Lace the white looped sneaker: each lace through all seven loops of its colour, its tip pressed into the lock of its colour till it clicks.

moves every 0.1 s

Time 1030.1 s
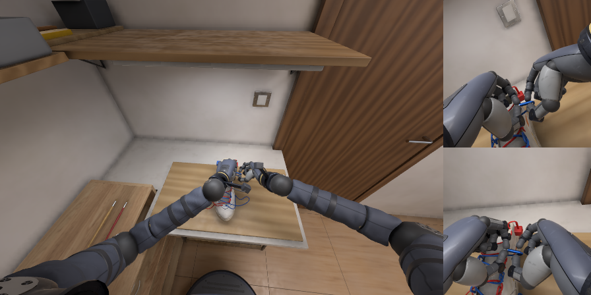C544 R517641351428568514523504597005t517532607i518562608m506543574r490540566l479539560e610598273 L513639353531588536487541410000t517463606i520448608m507456568r490458560l479459554e426626275

hold
Rt500505500i500495500
hold
Ri500495500
Ri501495500
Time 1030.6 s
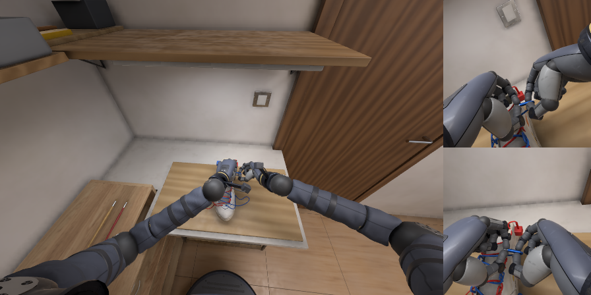C544 R517641351428568514523504597000t517537607i518557608m506543574r490540566l479539560e610598273 L513639353531588536487541410000t517463606i520448608m507456568r490458560l479459554e426626275

Rt500496500i501495500
Ri501494499
Rt500500498i500499498m500500499r500500499l500500499
Rt500503498i500499498m500500497r500500497l501500497
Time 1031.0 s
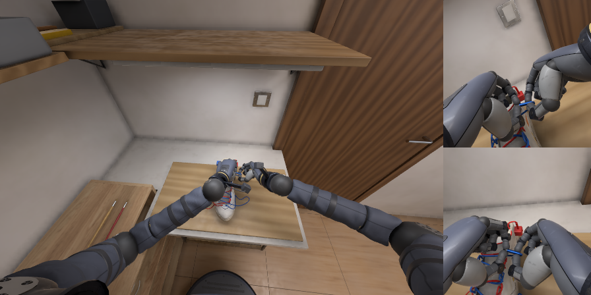C544 R517641351428568514523504597000t517534606i519553608m506543574r490540566l479539559e610598273 L513639353531588536487541410000t517463606i520448608m507456568r490458560l479459554e426626275

Rt500505498i500498498
Rt500503499m500500497r500500497
Rm500500497r500500497l500500498
Rm500500497r500500497l500500498
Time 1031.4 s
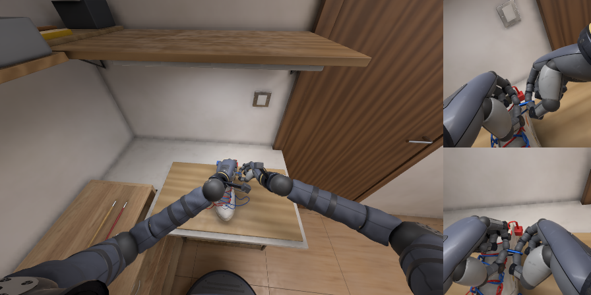C544 R517641351428568514523504597000t517536606i519553607m506543570r490540562l479539556e610598273 L513639353531588536487541410000t517463606i520448608m507456568r490458560l479459554e426626275

Rm500500497
Rm500500497r500501498l500501498 Lt500499500i500501500
Lt500499500i500501500
Lt500502500i500498500
Lt500503500i500497500
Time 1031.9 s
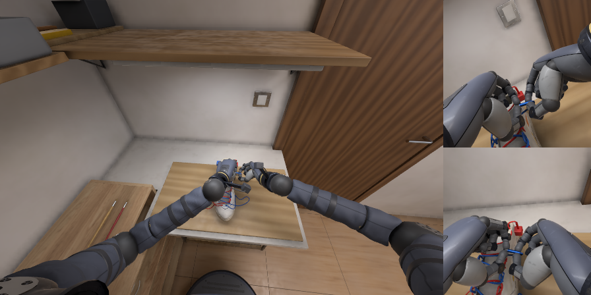C544 R517641351428568514523504597000t517536606i519553607m506543566r490541560l479540554e610598273 L513639353531588536487541410000t517464606i519448608m507456568r490458560l479459554e426626275

Lt500505501i500495500
Lt500506501i499492500m500500502r500501502l500501501
Lt501502500m500501504r500502503l500500502
Lm500501505r500501504l500500503
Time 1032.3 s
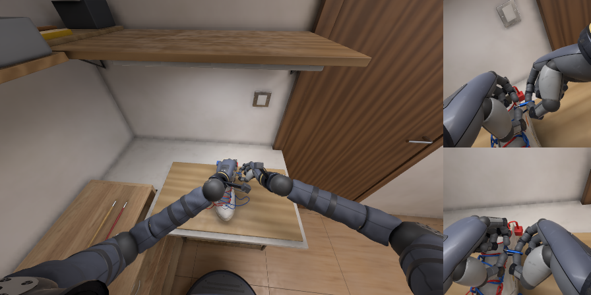C544 R517641351428568514523504597000t517536606i519553607m506543566r490541560l479540554e610598273 L513639353531588536487541410006t517469607i519440608m507456570r490459562l479460555e426626275

Li499498500r500501503
L498499500t500499500m499500503r500500502
R500501500 L495497500r500500502l500501501
R500502500500499501500 L491494501
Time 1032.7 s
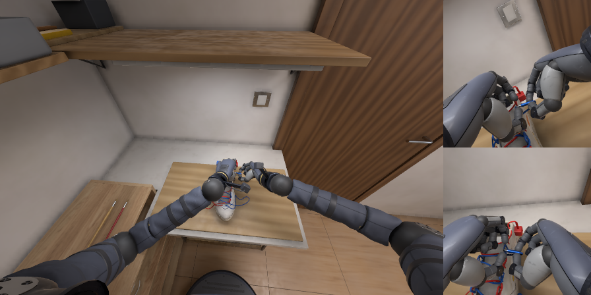C544 R517641351428568514523504597000t517536606i519553607m506543566r490541560l479540554e610598273 L512638353531588536487541410005t518468606i518438608m506457574r490460565l479460558e425626275

R500506501501499502500 L489495503l500501501
R501511502502498504500 L489499507
R501514502502497506500 L492504509l500500501
R501513503501497506500 L494508509500501501500
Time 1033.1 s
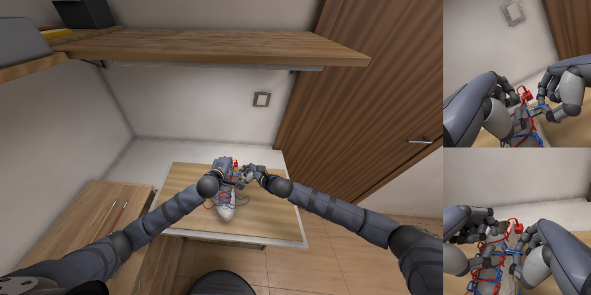C544 R517645352424564513520503598000t517536606i519553607m506543566r490541560l479540554e610600271 L508638355531588536487541410005t518468607i518438608m506457574r490460566l478461559e422625275

R501511504501498505500e498502500 L496511506
R500507505501499503500 L498513502
R499502506 L500511500
R498500505 L501507499
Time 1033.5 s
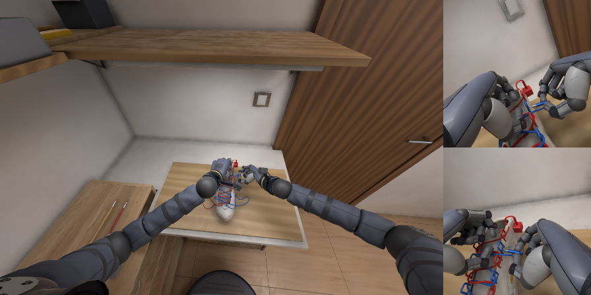C544 R517648354421560512518503598000t517536606i519553607m506543566r490541560l479540554e609600272 L507643357530588536486541410005t518468607i518438608m506457574r490460566l478461559e421625275

R498499503 L501503500
hold
R501500501
hold
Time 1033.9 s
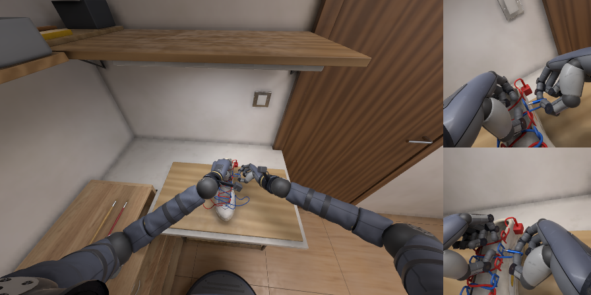C544 R517648355421560512518503598000t517536606i519553607m506543566r490541560l479540554e608600273 L507644357530588536486541410005t518468607i518438608m506457574r490460566l478461559e422625274

R500500500
hold
R499500500500500502500
R499500500501500504500
R498500501501500506500
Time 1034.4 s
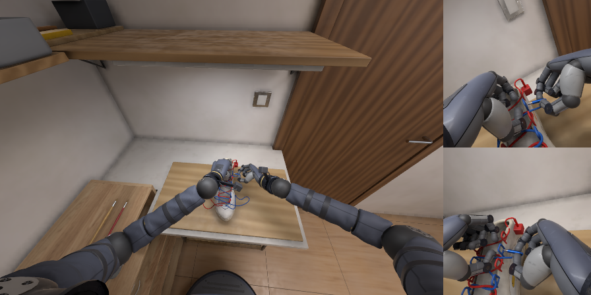C544 R516648355419557513518503598000t517536606i519553607m506543566r490541560l479540554e608601272 L507644357530588536486541410005t518468607i518438608m506457574r490460566l478461559e422625274

R497500501501500507500 L500500499499500500500
R495499501501501506500
R494498501501501504500 L501500500
R492497500
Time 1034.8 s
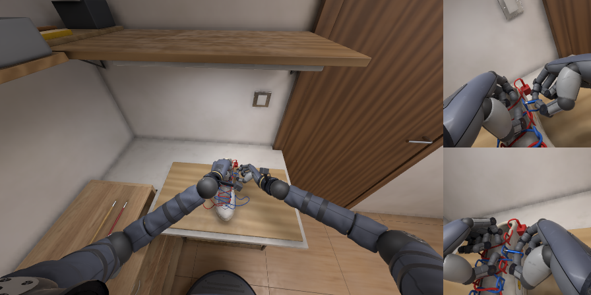C544 R514647356415550514518503598000t517536606i519553607m506543566r490541560l479540554e606604270 L507644357530589535486541410005t518468607i518438608m506457574r490460566l478461559e422625275

R492497500
R493497500
R495498501
R496498501
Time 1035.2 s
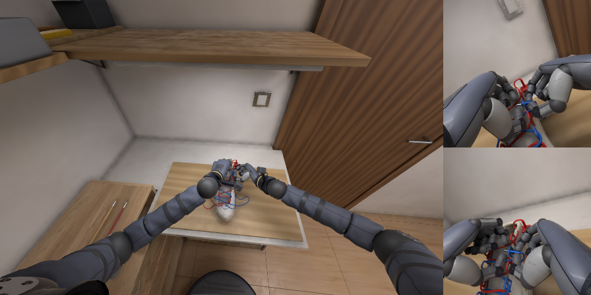C544 R511646356415550514518503598000t517536606i519553607m506543566r490541560l479540554e605606271 L508644357530589535486541410005t518468607i518438608m506457574r490460566l478461559e422625275

hold
L500501499
hold
L500500500
hold
Ri500498500r499501500 Lt500496500i501504500
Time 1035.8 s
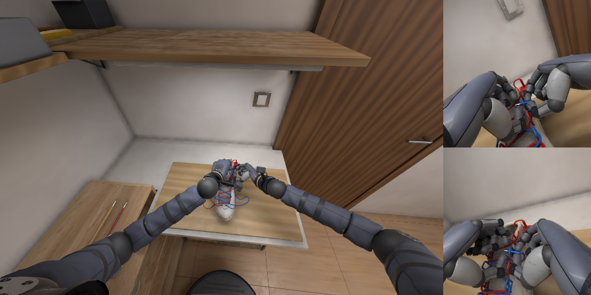C544 R511646356415550514518503598000t517536606i519553607m506543566r490541560l479540554e604606271 L508644357530589535486541410005t518468607i518438608m506457574r490460566l478461559e422625275

Rm500500501 Lt500495500i501505500
Rl500500501 L501500499i501505500
Li500505500
L500500500i500505500
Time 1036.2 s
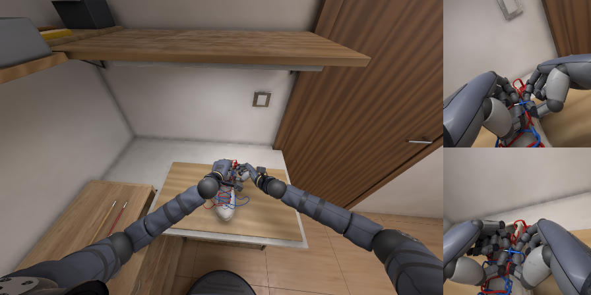C544 R511646356415550514518503598000t517536606i519553608m506543567r490542560l478540554e604606271 L508644357530589535486541410000t518463607i519443608m506457574r490460566l478461559e422625275

Lt500499500i500505500
Lt500498500i501505499
Lt500500499i500503498
Lt500497498i501505497m500500497r500500498l501500498
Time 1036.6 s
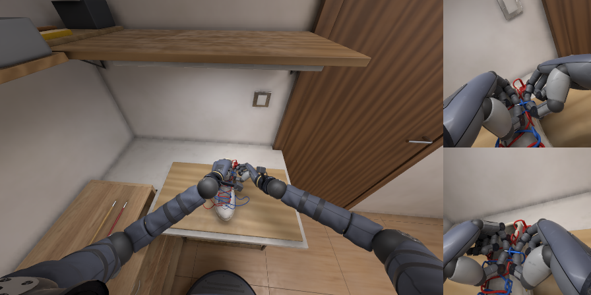C544 R511646356415550514518503598000t517536606i519553608m506543567r490542560l478540555e604606271 L508644357530589535486541410000t518463607i519447609m506457574r490460566l478461559e422625275

Lr500500497
Lm500500497l501500497
Rt501503499 Lm500500497r500500497
Ri501497498m500501500l501500499 Lm500500497r500500497l500500498
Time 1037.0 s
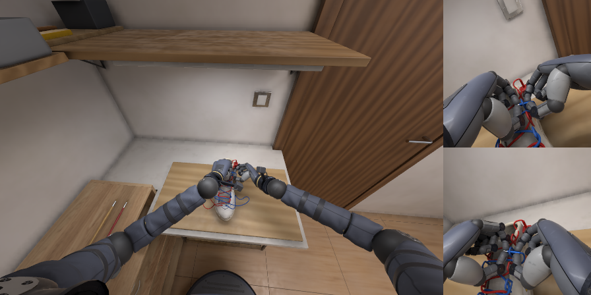C544 R511646356415550514518503598000t517536606i519553608m506543567r490542560l478540555e604606271 L508644357530589535486541410000t518463606i519448608m506457570r490460562l479460556e422625275

Rr500500499 Lm500500497l500500498
Rm500501499
Ri500498499 Lm500499498r500499498l500499498
Ri500497499
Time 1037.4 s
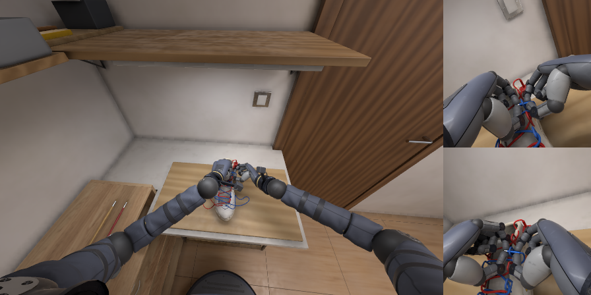C544 R511646356415550514518503598000t517536606i519553607m506544566r490542559l479540554e604606271 L508644357530589535486541410000t518463606i519448608m506456567r490459560l479460554e422625275

Ri500498499
Rm500500501
Rr500500501l500500501
Rt501501500i500501500m500500502r500500502
Rt500499500i499505500m500498504r500500503l500500503
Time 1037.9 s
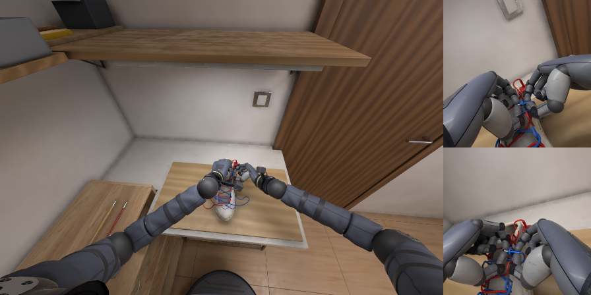C544 R511646356415550514518503598000t517536606i519554607m506544567r490541561l478540555e604606271 L508644357530589535486541410000t518463606i519448608m506456567r490459559l479459553e422625275

Rt500497501i499508501m500500504r500500504l500500503
Rt500496501i499508500m500500502r500501503l500500503
Ri499506501m500500502r500500502
Rt501497501i499504501m500500502r500500502l500500501
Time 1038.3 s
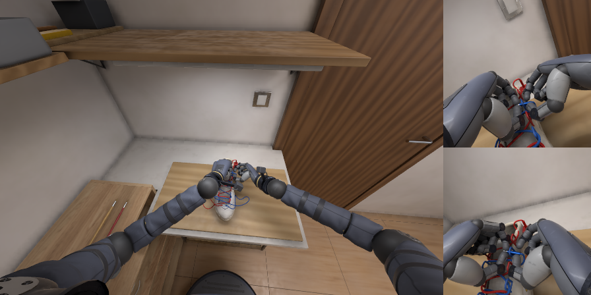C544 R511646356415550514518503598004t517533606i518561607m507543571r490542564l478540558e604606271 L508644357530589535486541410000t517463606i519448608m506456567r490459559l479459553e422625275

Rl501500501
Rm500500502r500499501
R500499499m500500502r500499501
R501497499l500499501 L498499500
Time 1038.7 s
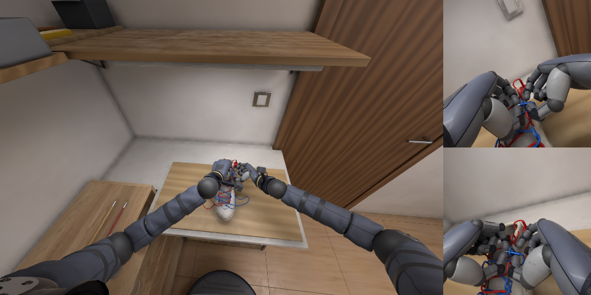C544 R511646356415550514518503598006t518532606i518563608m507543574r490541566l479540559e604605271 L508644357530589535486541410000t517463606i519448608m506456567r490459559l479459553e422625275

R502493499 L495498500497499500500
R504489500500500499500i500499499 L492497501494498500500
R504486500501500496500t500501500 L490496501492497500500
R501484501503500493500 L488495501491497501500
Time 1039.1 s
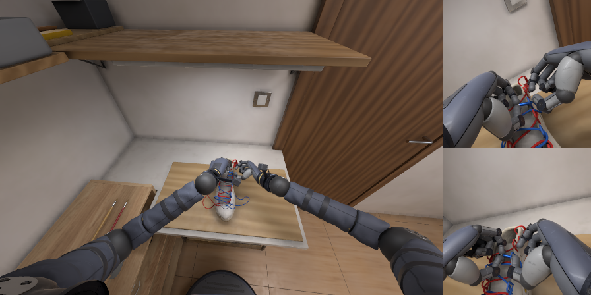C544 R513641356417553515518501598006t518532607i518562608m507543574r490540566l478539559e607603271 L504643357529591528489532406000t517463606i519448608m506456567r490459559l479459553e421624276

R496480503505500488500i500499500e502488512 L487493502492497501500
R494478504506500484500 L487492502494498500500e492493509
R493480505507500483500 L489491503495499496500
R493484504507500483500 L492490504495500492500
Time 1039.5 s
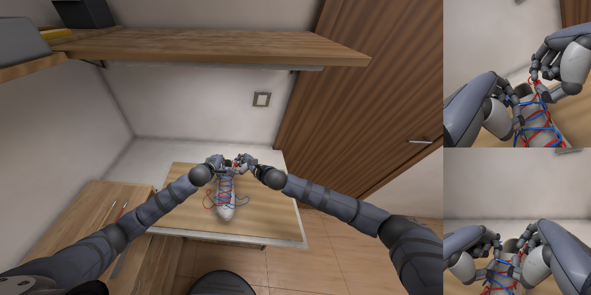C544 R511633358430569521517488598005t518532607i518562608m507543574r490540566l478539559e607598277 L500639358532593520492524403000t517463606i519448608m506456567r490459559l479459553e418621279

R493489503507500483500 L496490504493501487500
R494494502507500484500 L498491505492501484500
R494497503506500485500 L498494506492500483500
R494498503506500485500 L498496505492500483500
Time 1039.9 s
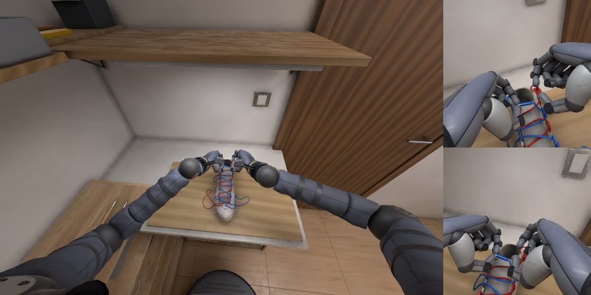C544 R509631360448581528513475596005t518532607i518562608m507543574r490540566l478539559e603597282 L499636359552585510496514401000t517463606i519448608m506456567r490459559l479459553e414620279

R494499503506500485500 L498498505492500482500
R494499502506500485500e488496513 L497500505492500482500
R494498502507500485500e487495514 L498501504492501483500
R494498503507500485500 L498501504492501483500
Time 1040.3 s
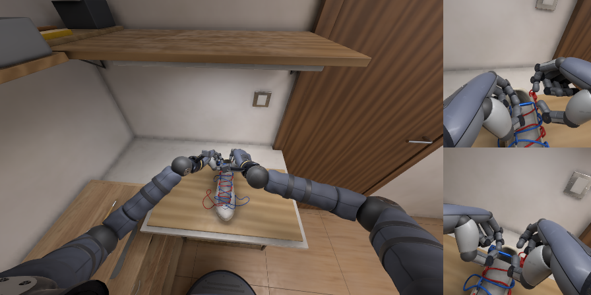C544 R507631361467587536506464593005t518532607i518562608m507543574r490540566l478539559e598595288 L499635361572569500497503400000t517463606i519448608m506456567r490459559l479459553e411620278

R496499502505501488500 L498501503494500486500
R497500501503500491500 L499500502496500490500
L501500501497500495500
R500499500501500499500 L501500500499500498500
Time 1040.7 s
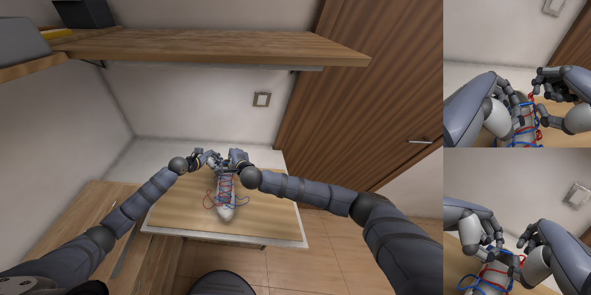C544 R507631362476589540502460591005t518532607i518562608m507543574r490540566l478539559e594595291 L499635362580559496497497400000t517463606i519448608m506456567r490459559l479459553e410619277

hold
hold
R497501500500501500500
R496503501500502501500
